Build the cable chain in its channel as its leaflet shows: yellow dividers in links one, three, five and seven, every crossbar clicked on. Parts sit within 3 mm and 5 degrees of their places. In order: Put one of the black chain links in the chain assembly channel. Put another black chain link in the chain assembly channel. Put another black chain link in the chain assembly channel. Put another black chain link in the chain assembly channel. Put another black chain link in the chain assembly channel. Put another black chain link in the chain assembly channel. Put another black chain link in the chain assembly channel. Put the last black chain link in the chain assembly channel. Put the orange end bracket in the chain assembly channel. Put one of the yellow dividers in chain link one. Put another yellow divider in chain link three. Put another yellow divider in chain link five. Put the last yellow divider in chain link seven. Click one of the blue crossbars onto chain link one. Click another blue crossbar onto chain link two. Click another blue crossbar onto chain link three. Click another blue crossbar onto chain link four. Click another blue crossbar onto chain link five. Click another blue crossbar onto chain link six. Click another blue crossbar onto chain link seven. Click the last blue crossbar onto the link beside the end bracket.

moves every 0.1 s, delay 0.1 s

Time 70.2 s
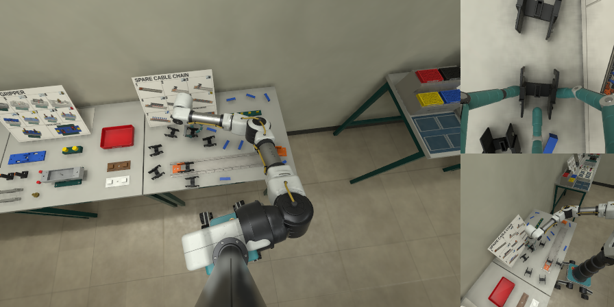C569 R445769385500600500548500588043t500466699i527521699m487507696e528690345

R500496498t500510498i492484497m498501500
R500488498t500509499i493485497m497502501
R500477497t500508499m497502501
R501465488500499500500t500511498i489484496m501500500e509486507
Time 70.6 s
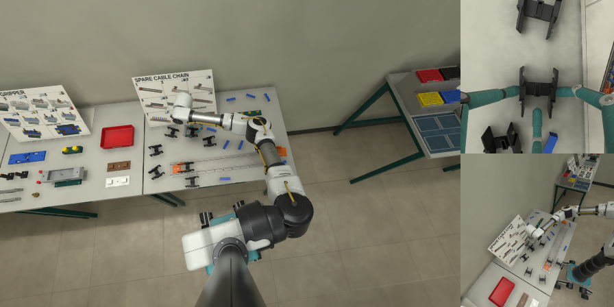C569 R446767385500600500548500588046t500465699i529519699m485509697e529689346

R504458476500498500500t500512498i488484496m502498499e516485508
R507463456500497500500m503498499e524492506
R511474439499496500500e528500503
R514486428499495499500
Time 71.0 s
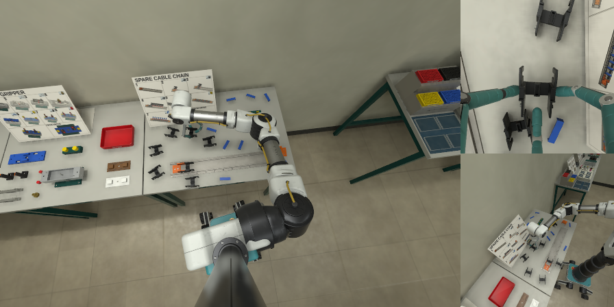C569 R447756374500600501546500589044t500465699i529519699m487507696e536687348

R515494423499495499500i489484496m499500500
R515498421499494499500
R514500423499495500500t500511498i491485497m498501501
R513503429499495500500
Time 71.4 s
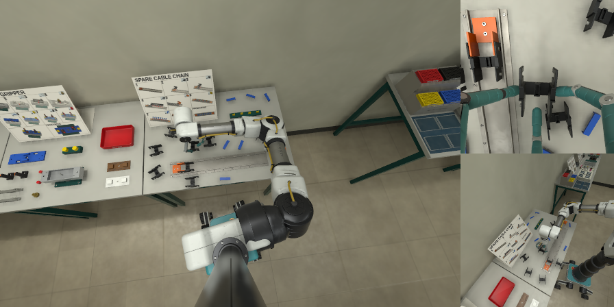C569 R452754351500600501540500592044t500465699i529519699m486507696e543691347

R511507439499496499500t500512498i489484496m501500500e510514494
R508512454499497499500e506512495
R505515470
R502512483500499500500
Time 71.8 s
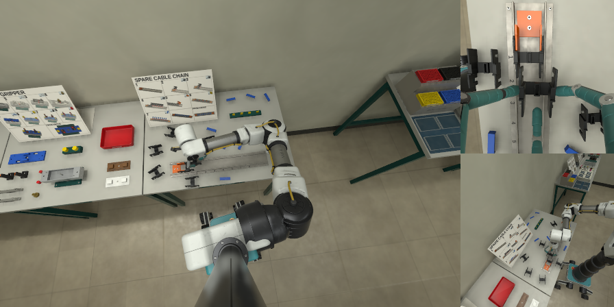C569 R455757335500600500537500593044t500465699i529519699m487508696e545695345

R501507492500499500500t500511498i490485496m499501500
hold
hold
hold
R499501499500499499500t500512498i489483496m501499500
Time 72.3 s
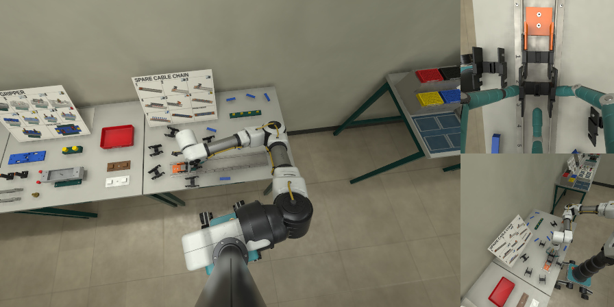C569 R456759333500600500536500593045t500465699i529519699m486508696e546696344

R498504499500498499500
R498508499
R498511498
R499514498501499500500
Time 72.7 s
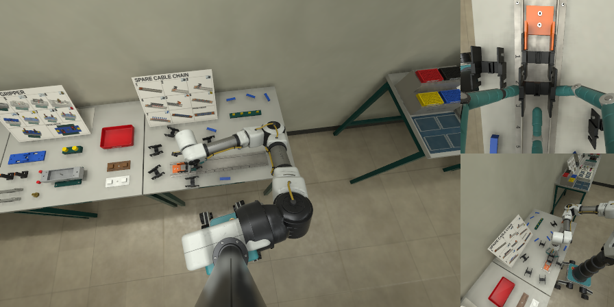C569 R455762333501600500535500594044t500465699i529518699m487508696e545697344

R499515498
R499514499
R500513499
R500510499
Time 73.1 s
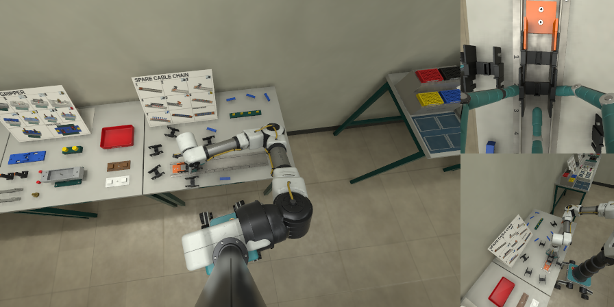C569 R455766333501600501534499594044t500465699i529518699m487508696e545699343

R500507499
hold
hold
hold
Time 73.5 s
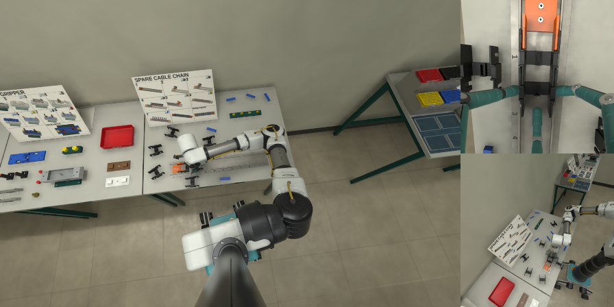C569 R455768333501600501534499594045t500464700i530519700m487508696e546700343

Rt500509499i491489498
Rt500503500i497496500
Rt500499500i501500500
Rt500499500i501500500m499501500
Rt500498500i502500500m498501500
Rt500498500i502500500m497502500
Rt500494500i505502500m492504501
Rt500492500i508503500m483510502
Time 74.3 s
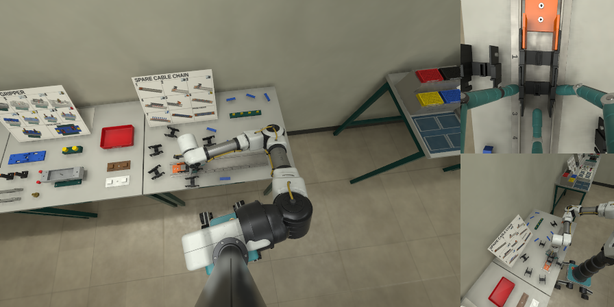C569 R455768333501600501534499594053t500460700i533520700m483510696e546700342

Rt500495500i506502500m481511503
Rt500499500i502500500
Rt500502500m494504501
hold
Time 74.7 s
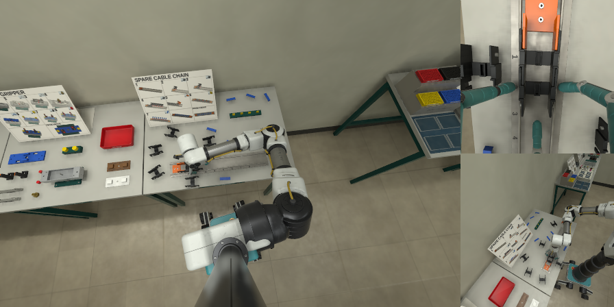C569 R455768333501600501534499594074t500456700i538522700m464521699e546700342

Rm498501500
hold
R499497499
R499487499
R497475501500501500500
R488466514500504500500
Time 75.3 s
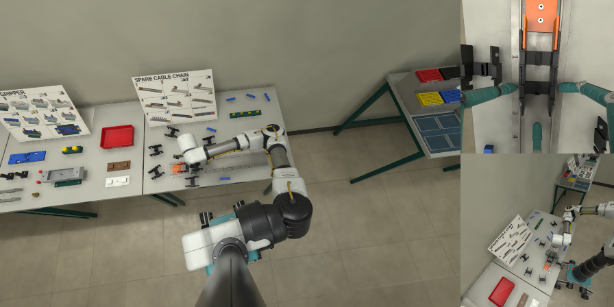C569 R455765333501600501534499594075t500456700i538522700m462522699e545699343

R475464531500508500500e478477510
R462472548500511500500e466477509
R452482560500513500500e456478506
R448491565500514500500e449481502
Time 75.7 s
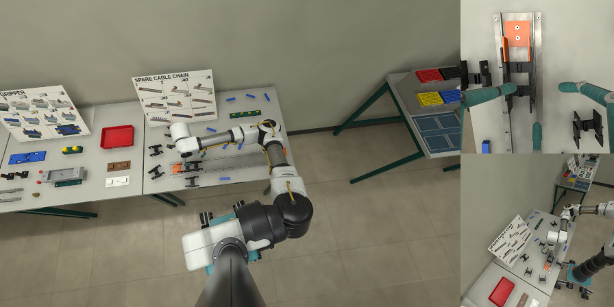C569 R446757346501600500543499590075t500456700i538522700m462522699e536693346

R446496568500514500500e444481498
R446498569501514501500e439480495
R447500568501513501500e433479489
R451503563501512501500e431479483
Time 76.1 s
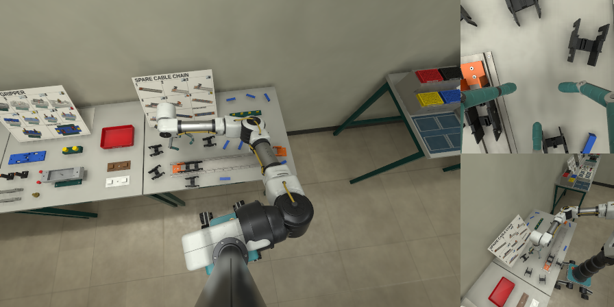C569 R429756367501600499557500583075t500456700i538522700m462522699e517686344

R456507555501511501500e431479476
R468514541502509501500
R478518528502507501500
R489515515
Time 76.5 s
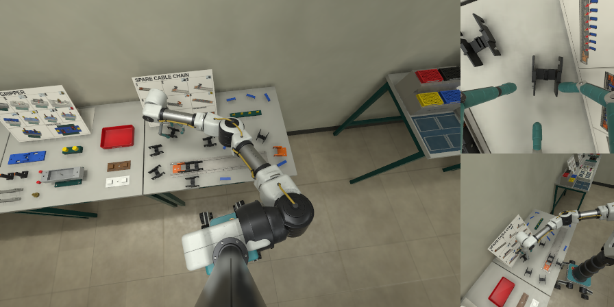C569 R418760382501600498565501576075t500456700i538522700m462522699e497681337

hold
R499503502
hold
hold
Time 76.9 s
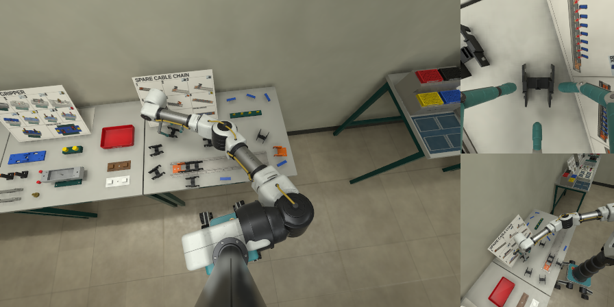C569 R417762384500600499566500575075t500456700i538522700m462522699e494681335

hold
R501503498501501500500
R502508498
R502513498
R501516498
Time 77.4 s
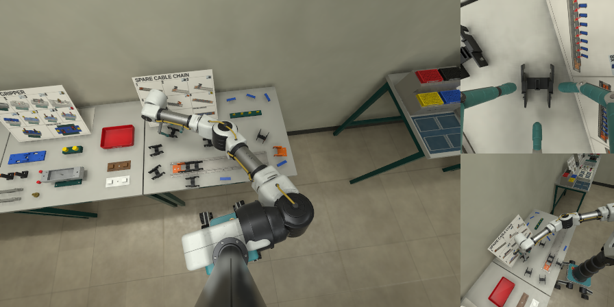C569 R417764384500600500567500574075t500456700i538522700m462522699e495682335

R500515498
R500513498t500503500i497498500m502499500
Rt500504499i495497499m504497499
R500504499t500508499i490494499m510494499
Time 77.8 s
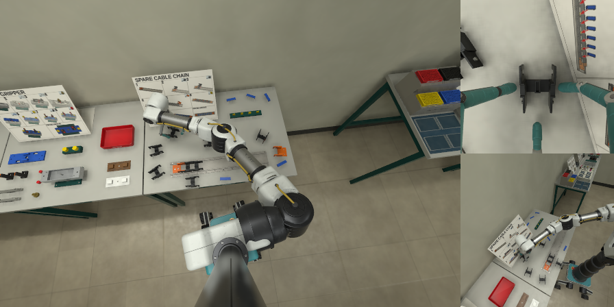C569 R417769384500600500567500574071t500458700i536521700m463521699e493684333

Rt500501500i498499500m501499500
Rt500499501m500500501
Rm503498501
Rm504498500
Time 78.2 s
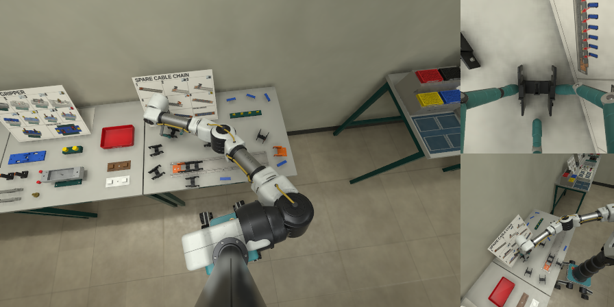C569 R417769384500600500567500574064t500461700i533519699m467519699e493684333

Rm504498500
Rt500505499i494496499m504498499
Rt500503500i498499500m502499500
Rt500501500i500499500
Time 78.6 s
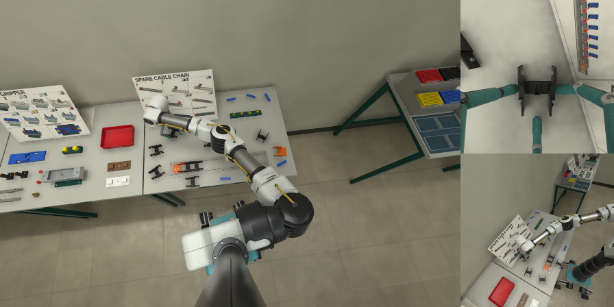C569 R417769384500600500567500574057t500462699i531519699m473515699e493684333

Rt500504499i496496499m505497499
R500496498t500509498i489493497m510494497
R500487498t500511498i485491497m513493497
R502476497i487490497
